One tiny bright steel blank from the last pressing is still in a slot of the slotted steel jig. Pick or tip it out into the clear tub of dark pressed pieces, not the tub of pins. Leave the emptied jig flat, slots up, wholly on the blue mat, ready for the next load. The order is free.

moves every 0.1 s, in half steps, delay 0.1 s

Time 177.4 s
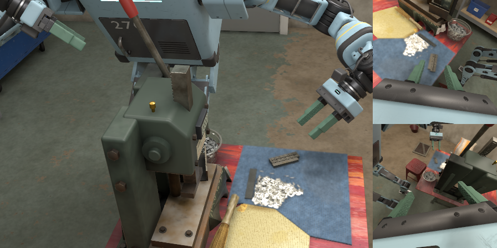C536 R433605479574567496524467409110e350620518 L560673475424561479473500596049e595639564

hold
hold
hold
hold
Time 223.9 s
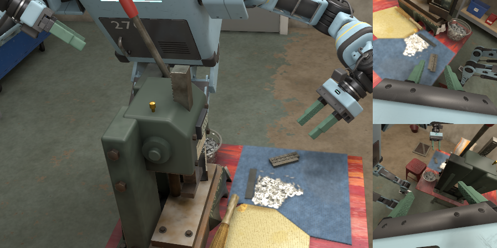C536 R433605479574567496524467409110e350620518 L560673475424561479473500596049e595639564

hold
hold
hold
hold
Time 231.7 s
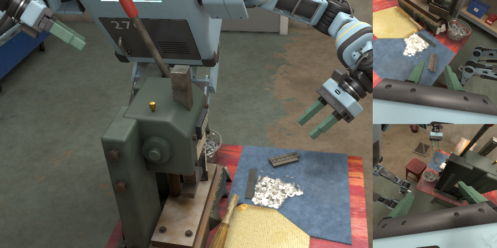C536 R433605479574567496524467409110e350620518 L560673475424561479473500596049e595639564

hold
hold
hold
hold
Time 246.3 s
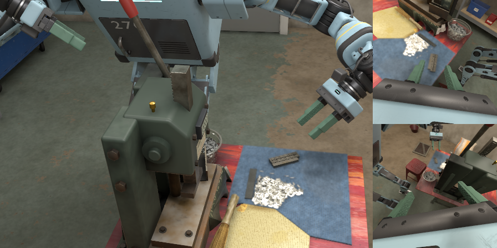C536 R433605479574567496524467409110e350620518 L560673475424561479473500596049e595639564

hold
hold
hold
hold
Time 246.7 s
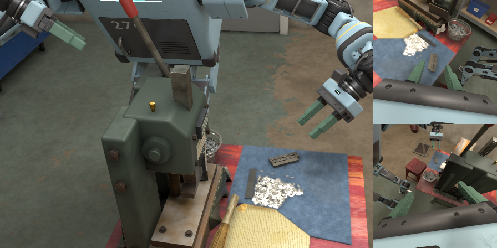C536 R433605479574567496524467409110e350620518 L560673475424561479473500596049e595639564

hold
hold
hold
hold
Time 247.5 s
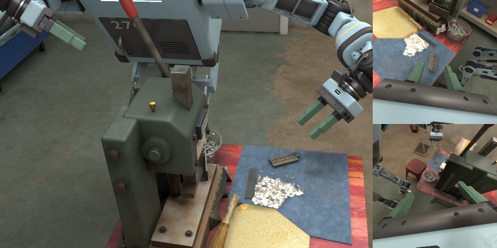C536 R433605479574567496524467409110e350620518 L560673475424561479473500596049e595639564

hold
hold
hold
hold
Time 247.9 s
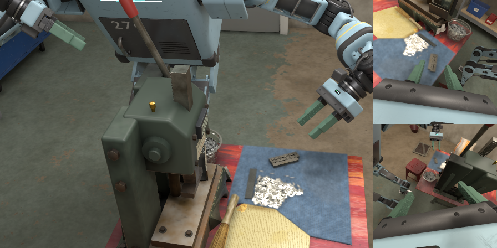C536 R433605479574567496524467409110e350620518 L560673475424561479473500596049e595639564

hold
hold
hold
hold
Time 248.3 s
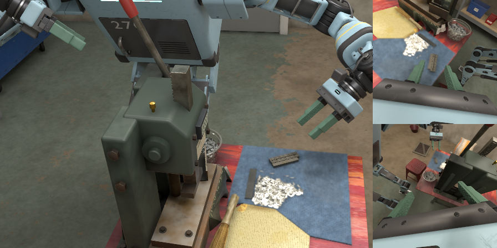C536 R433605479574567496524467409110e350620518 L560673475424561479473500596049e595639564

hold
hold
hold
hold
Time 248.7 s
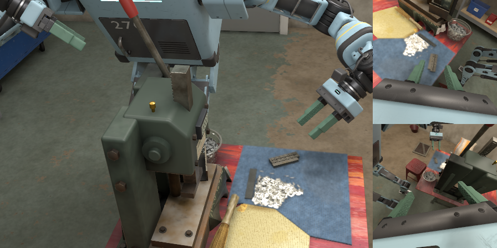C536 R433605479574567496524467409110e350620518 L560673475424561479473500596049e595639564

hold
hold
hold
hold
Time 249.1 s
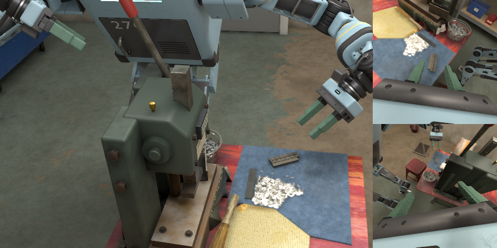C536 R433605479574567496524467409110e350620518 L560673475424561479473500596049e595639564

hold
hold
hold
hold
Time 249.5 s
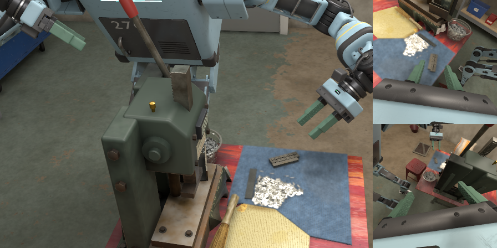C536 R433605479574567496524467409110e350620518 L560673475424561479473500596049e595639564

hold
hold
hold
hold
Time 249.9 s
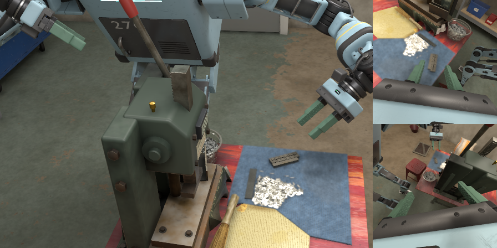C536 R433605479574567496524467409110e350620518 L560673475424561479473500596049e595639564

hold
hold
hold
hold
hold
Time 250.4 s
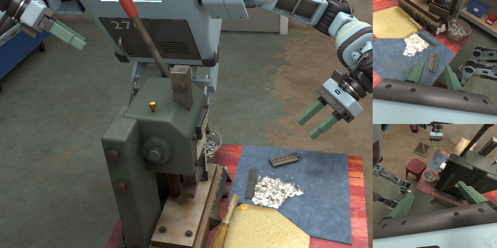C536 R433605479574567496524467409110e350620518 L560673475424561479473500596049e595639564

hold
hold
hold
hold
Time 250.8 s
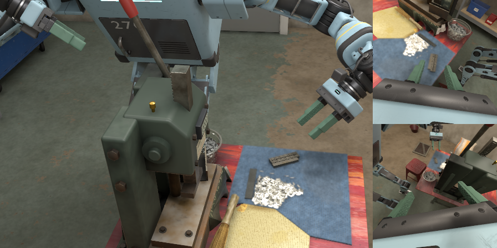C536 R433605479574567496524467409110e350620518 L560673475424561479473500596049e595639564

hold
hold
hold
hold
hold
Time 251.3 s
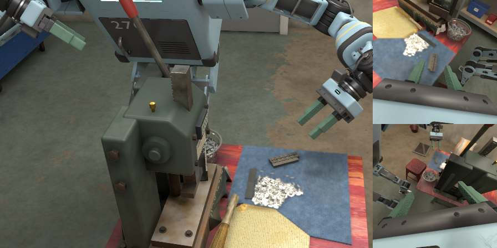C536 R433605479574567496524467409110e350620518 L560673475424561479473500596049e595639564

hold
hold
hold
hold
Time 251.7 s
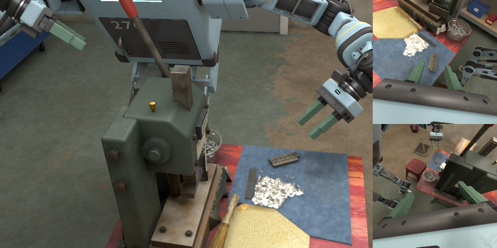C536 R433605479574567496524467409110e350620518 L560673475424561479473500596049e595639564

hold
hold
hold
hold
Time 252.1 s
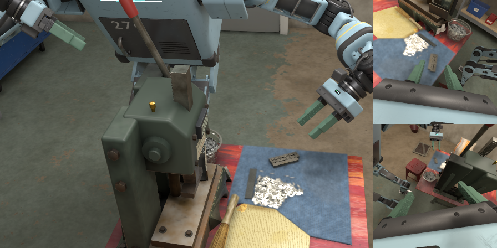C536 R433605479574567496524467409110e350620518 L560673475424561479473500596049e595639564

hold
hold
hold
hold
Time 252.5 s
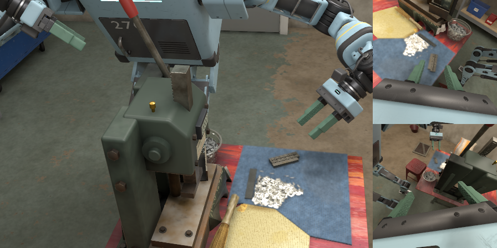C536 R433605479574567496524467409110e350620518 L560673475424561479473500596049e595639564

hold
hold
hold
hold
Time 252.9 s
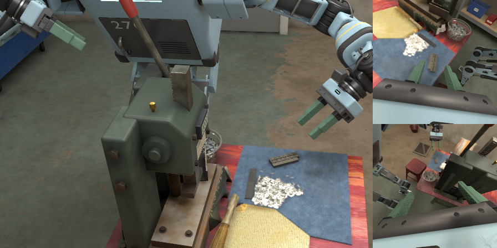C536 R433605479574567496524467409110e350620518 L560673475424561479473500596049e595639564

hold
hold
hold
hold
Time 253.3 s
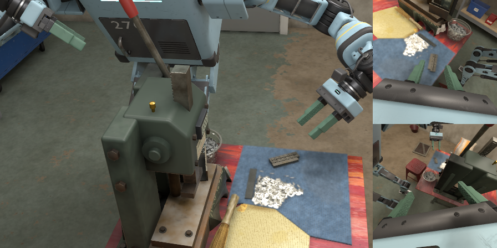C536 R433605479574567496524467409110e350620518 L560673475424561479473500596049e595639564

hold
hold
hold
hold
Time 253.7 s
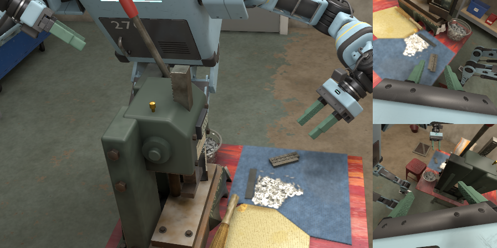C536 R433605479574567496524467409110e350620518 L560673475424561479473500596049e595639564

hold
hold
hold
hold
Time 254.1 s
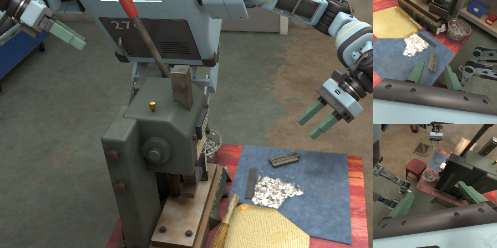C536 R433605479574567496524467409110e350620518 L560673475424561479473500596049e595639564

hold
hold
hold
hold
